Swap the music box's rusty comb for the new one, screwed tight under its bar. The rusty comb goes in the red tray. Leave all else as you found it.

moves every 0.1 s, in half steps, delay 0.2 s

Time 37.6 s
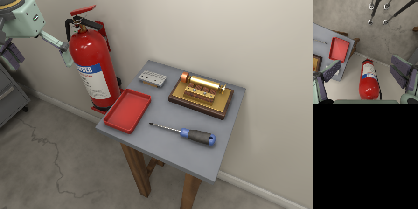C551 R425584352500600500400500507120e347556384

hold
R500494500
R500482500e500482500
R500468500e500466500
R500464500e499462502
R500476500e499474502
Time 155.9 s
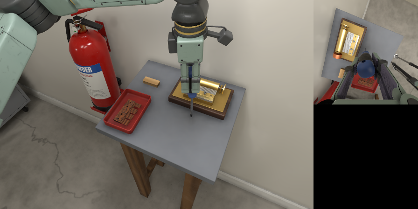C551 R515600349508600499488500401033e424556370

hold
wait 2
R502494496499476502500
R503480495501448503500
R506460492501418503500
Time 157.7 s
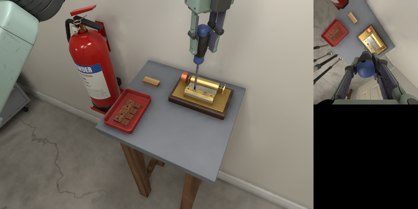C551 R521577360499600500583500556032e435542358

hold
hold
hold
hold
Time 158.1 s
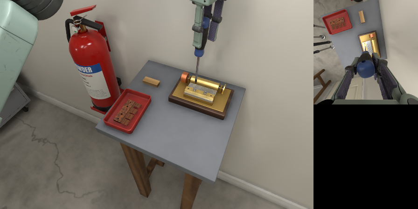C551 R522577364500600500567500575032e436542358

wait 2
R498510499500496500500
R498522499500490500500
R499526502497486501500
R500524500498488499500
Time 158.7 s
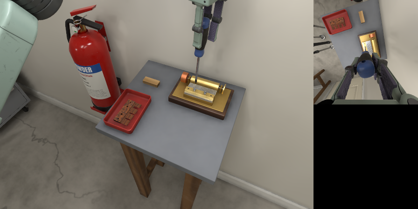C551 R522577364500600500566500575032e435542358

R500518500500492500500
R500512500
R502512501
R500516500
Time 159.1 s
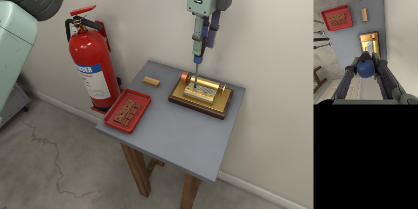C551 R522582364500600500560500580032e434543360

hold
hold
hold
R500508500500550500500
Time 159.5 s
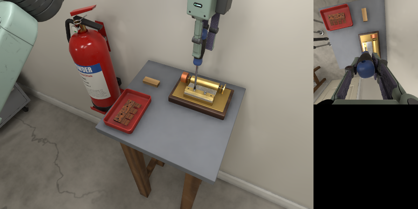C551 R522584364500600500560500580032e434544360

R499508497500600500500
R499506497500620500500
R499506497499624502500
R498506499500626500500
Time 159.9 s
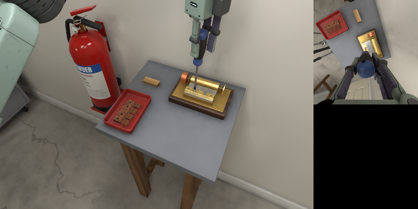C551 R522584363500600500583499556032e434545361

R497506501500624500500
R497506501498624499500
R497506501500622500500
R497506501500626500500
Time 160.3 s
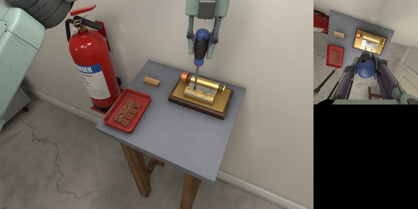C551 R521584363500600500592500461032e435550363

R499506502500624500500
R498506504497624501500
R498506504499624502500
R499506502500624500500e498508504
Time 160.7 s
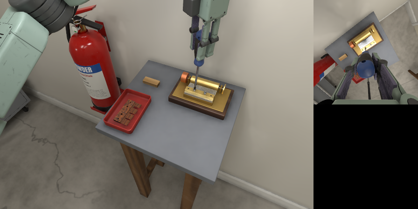C551 R521584363500600501538500408032e435553364

R499506502500622500500
R500506504499622502500
R502506505499622502500e502506501
R501506503499624502500e499492497
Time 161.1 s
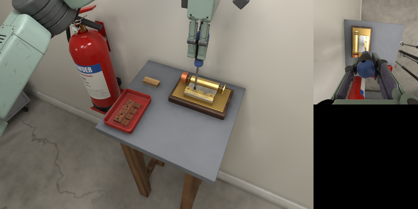C551 R520584363501600501452501412032e436555365

R502506501500624500500
R501506503500626500500
R504506502499624502500e504508500
R504506502500624500500e504492497
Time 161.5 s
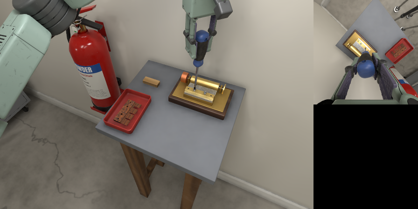C551 R521584364501600500402501481032e436555365

R504504500500618500500
R502496501500576500500
R502490501500522500500
R500488500500456500500
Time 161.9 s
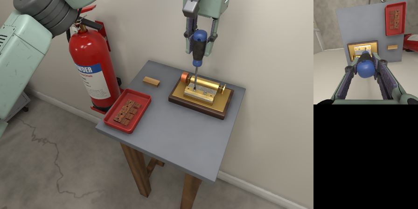C551 R521584364500600500422500563032e437555364

R498492499500406500500
R496498498500382500500
R496500500500376500500
R498500499500378500500
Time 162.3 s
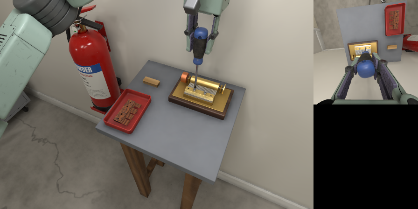C551 R521582364500600500406500535032e436552364

R498500499500376500500
R499498497500376500500e495488497
R499498497500376500500
R499500497500374500500
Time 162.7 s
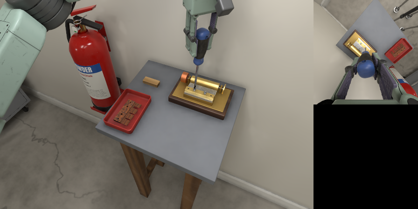C551 R521583364500600500414500449032e434549363

R499500497500374500500
R501500498500374500500
R502498496500376500500
R502498496498376499500e502496496
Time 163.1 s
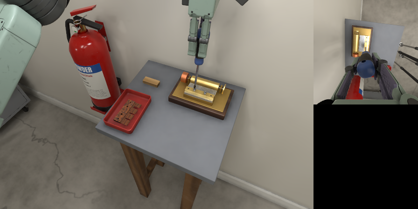C551 R520583364500600500475500403032e434546362

R501498498500374500500
R502500501500378500500e504504500
R503500499500378500500
R503502499500378500500e503500499
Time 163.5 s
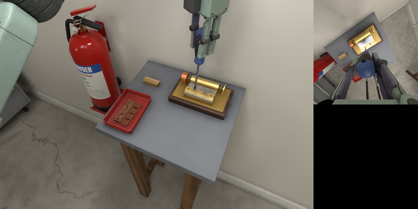C551 R521582363500600500569500428032e433544360

R502500501500374500500
R504500502500376500500e505506503
R503498504500380500500
R501502503500400500500
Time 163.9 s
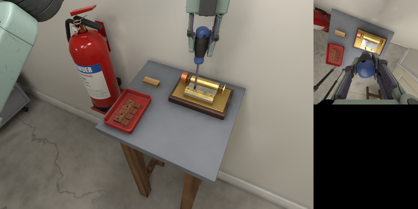C551 R521583363500600500600500497032e434543360

R500502500500428500500
R500510500500460500500
R500514500500486500500
R500512500
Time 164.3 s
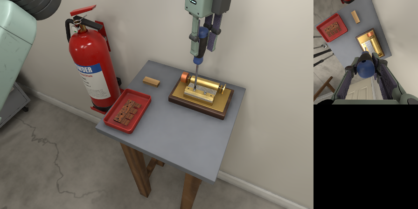C551 R522583363500600500577500564032e434542359

hold
hold
R500506500498548499500
R500506500498596499500
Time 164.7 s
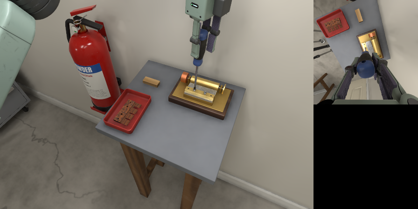C551 R522584363500600500573500569032e433542359

R498506499500618500500e506532516
R498506499500618500500
R498506499500618500500
R498506499500620500500
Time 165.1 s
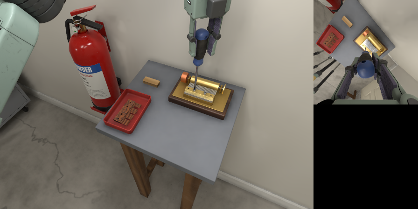C551 R521584363500600500598500521032e434546361

R498506499500622500500
R497506501498622499500
R497506501498622499500
R499506502498620499500
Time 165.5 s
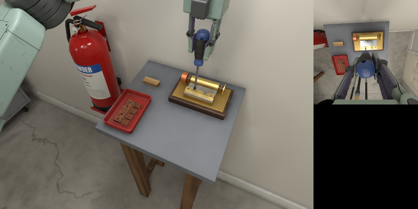C551 R521584363500600501574500432032e435551363

R499506502499620502500
R499506502497620501500
R498506504497618501500
R501506503497620501500e499504502
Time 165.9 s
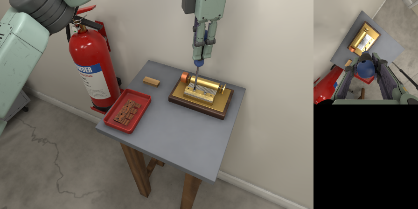C551 R520584363500600501507501400032e435554364

R501506503499622502500
R501506503500620500500
R501506503500620500500
R501506503499620502500e499496497
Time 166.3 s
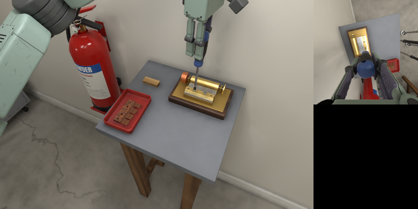C551 R520584364500600500422501437032e436555365

R504506502499618502500
R504506502500620500500
R504506502500620500500
R502504501500614500500e499492497
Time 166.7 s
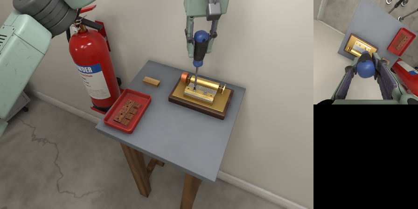C551 R521584364500600500401500516032e436556365

R502496501500574500500
R500490500500522500500
R500488500500456500500
R498494499500406500500e492476494
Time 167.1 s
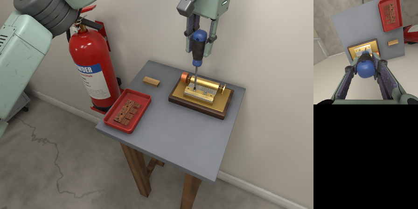C551 R521584364500600499429501571032e436555364

R498498499500380500500
R496498498500376500500
R496498498500376500500e496490498
R498500499500376500500
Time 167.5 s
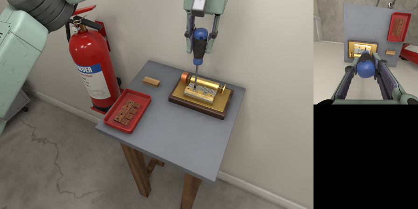C551 R521583364500600500401500514032e435550363

R498500499500376500500
R499500497500378500500
R499498497500374500500
R500500496498376499500
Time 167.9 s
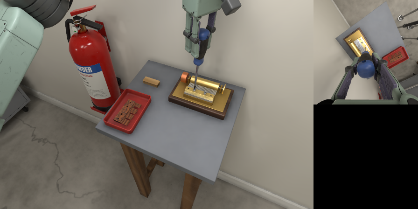C551 R520583364500600500420500440032e434548362

R501500498500376500500e499494497
R501500498500376500500
R504500497500378500500e502494496
R503498499500376500500e504502500
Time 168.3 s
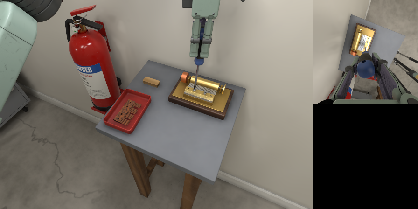C551 R520583363500600500509500400032e433544361

R504498497500376500500
R503500499500374500500e502498496
R502498501500376500500e504508502
R502500501498376499500
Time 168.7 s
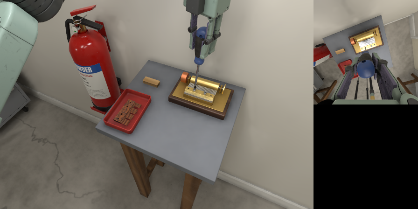C551 R521583363500600500576500436032e433544360

R503500504500374500500e502496496
R501500503499382502500e504504500
R502500501500400500500
R502504501500428500500
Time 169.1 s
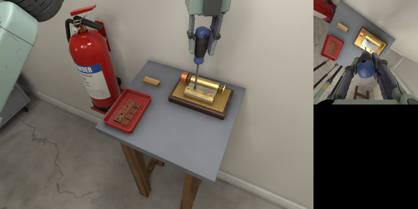C551 R522583363500600500595500530032e434544360

R500508500500460500500e499502502
R500514500500486500500
R499512502
hold
